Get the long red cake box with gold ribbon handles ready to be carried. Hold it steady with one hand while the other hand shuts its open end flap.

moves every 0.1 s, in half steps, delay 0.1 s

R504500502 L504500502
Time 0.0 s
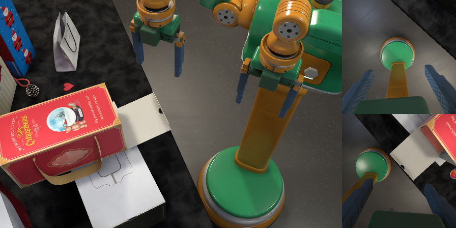C557 R495653379499600500409499541080e497608428 L548656353500600500409500541080e598606341

R504504502 L504506502
R502518502e500518498 L502518502e498520500
R502536500e500536498 L502534500e498536500
R502548500e498546500 L504548500e500546500
R504550500e496548500 L504552500e500546498
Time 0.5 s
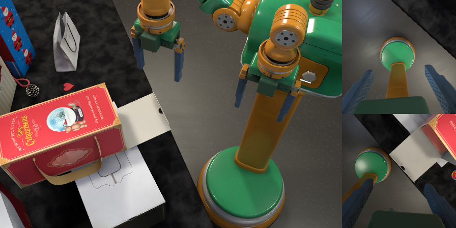C557 R495659379500600500409500541080e496611428 L548661353500600500409500541080e597610341

R504546502e498546500 L504548502e498546498
R504542502e500542500 L504542502e498544500
R502534502e502540498 L504536502e498540502
R502522502e504532496 L502522502e498532506
L502508502
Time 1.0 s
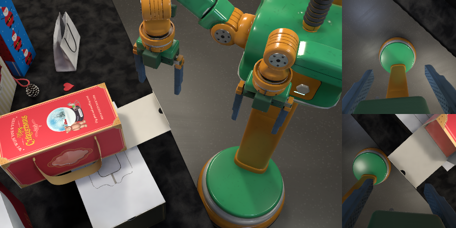C557 R495670379500600500409500541080e496623428 L548673353500600500409500541080e598622341

hold
hold
R504500500
hold
R498500500498500502492 L500502502500500502480
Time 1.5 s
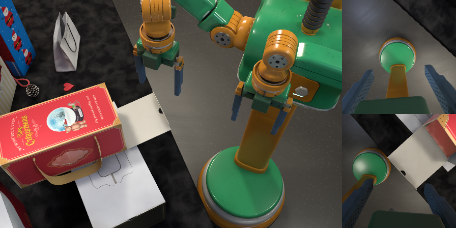C557 R495671379500600500409500541080e497625428 L548673353500600500409500541080e597623342

R490498498496502502500 L492506506500502508500
R476496496494504504489 L476510514500506516471
R458494492490506506500 L458518524500510526500
R444494488486506508492 L446526528500512532479
R438494486484506510500 L442528530500514536500
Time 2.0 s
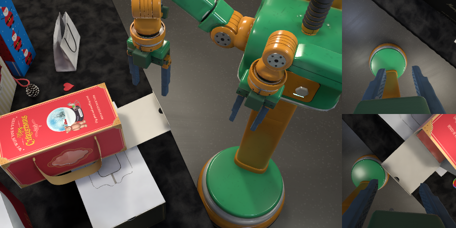C557 R490670378497600496410500544065e496627428 L543676355489599500411490545040e598624341

R438494484484506512493 L442528532500514538480
R438494484484508512500 L442528532500514538500
R438494486484508512500 L444528530502514538500
R438496486484508512500 L446530528502514536500
R438498486484508512500 L448532528500514536500
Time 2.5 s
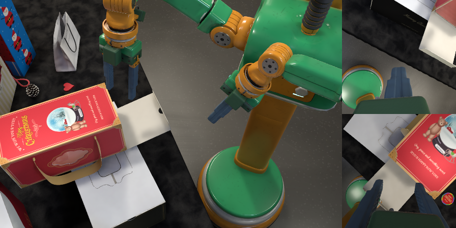C557 R471668373489597480413500550050e493630429 L525684364455589503427462556000e597629338

R438502486484508512500 L450536528500514538500
R438506486484508512500 L454538528500514538500
R440510486482508512500 L460542526500514536500
R446516488484508512500 L468544522502514534500
R458524490486506512500 L476544518502514532500
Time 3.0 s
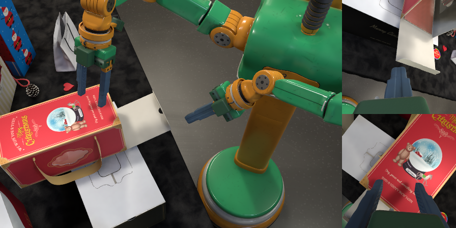C557 R454671370479592468417500555050e491635429 L511695371430570509451442565000e593636335

R474526492488504510500 L488536512500510526500
R490520496492504506500 L496526506500506518500
R498512500496502504500 L500514502500504510500
L504506502500502504500
L504502502
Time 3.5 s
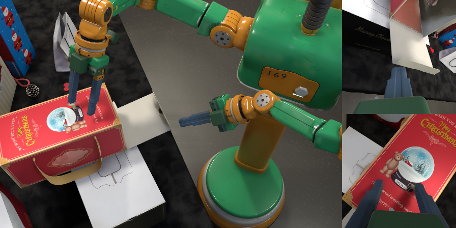C557 R449676368473588462418500558050e489643432 L508702373420558515466435568000e593652330

hold
L502500500
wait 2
R506498502 L506500502
hold
R506500502
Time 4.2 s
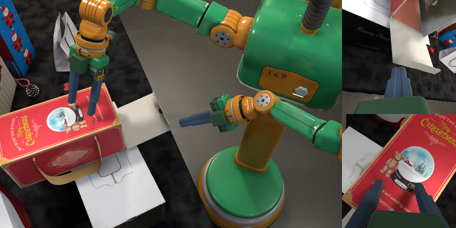C557 R449676368473588462418500558050e489643432 L509702373419557515466435568000e593653330

L502498500
hold
hold
R500510502
R498520502
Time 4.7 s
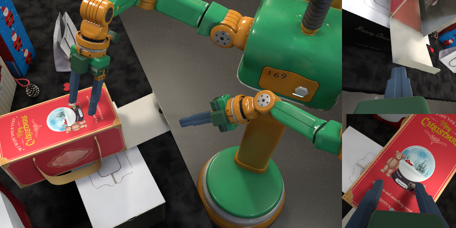C557 R449676368473588462418500558050e489643432 L509702373419557515466435568000e593653330

R500520500
R502512502
R504508502
R504508502
hold
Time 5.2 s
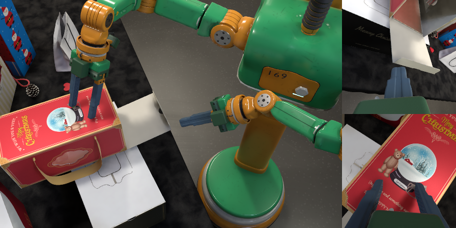C557 R448679368472588462418499558050e488647432 L509702373419557515466435568000e593653330

hold
hold
L494520498500500504500
R502508502 L488542498502502508500
L484556500504502512500
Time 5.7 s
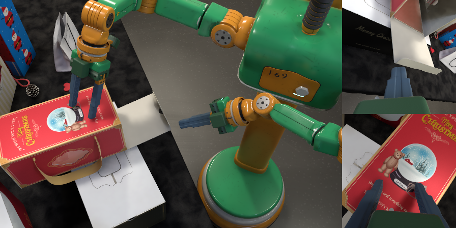C557 R448680368472588461418499558050e488647432 L508705372418556515467434568000e593655330

L480558504504500514500e512608510
L474552508502500514500e522632526
L470542508502500514500e526632544
L468528504502498512500e514596548
L466510504502498510500e498554542
